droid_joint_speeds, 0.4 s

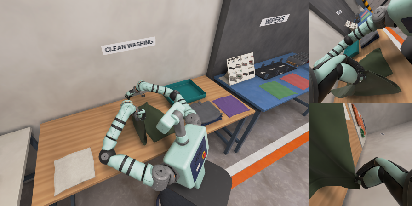R joints 94 64 -54 70 103 -60 -17, 756 -258 175, 46 -14 -88, 58 79 17, 0, tips 13 35 103, 18 47 105, 4 45 104. L joints 110 43 -41 100 143 -102 25, 425 -28 274, 0 0 -100, 12 99 0, 0, tips 13 -36 103, 19 -46 105, 3 -46 105. Torso joints 120. Base. Camera -57 542 1064, 42 -63 -65, -84 -54 -2

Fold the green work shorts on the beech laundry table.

[0.10, -0.21, -0.04, -0.19, -0.09, -0.01, 0.03, 1.00, 0.000, 0.000, 0.000, 0.000, 0.000, 0.000, 0.000, 0.000, 0.000, -0.08, 0.14, 0.05, -0.03, 0.12, -0.09, -0.12, 1.00, 0.000, 0.000, 0.000, 0.000, 0.000, 0.000, 0.000, 0.000, 0.000, 0.000, -0.038, -0.064, 0.000]
